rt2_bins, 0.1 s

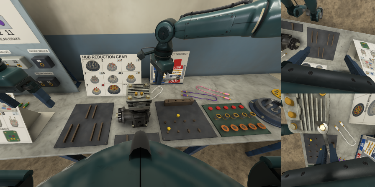R 470 -85 1037, 0 0 -100, 95 32 0, 10. L 301 357 1079, 0 0 -100, 0 100 0, 110. Base. Head 0 46. Camera 110 0 1322, 70 0 -72, 0 -100 0

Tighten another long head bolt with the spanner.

0 125 127 128 128 129 116 255 128 128 128 128 128 128 1 128 128 128 128 128
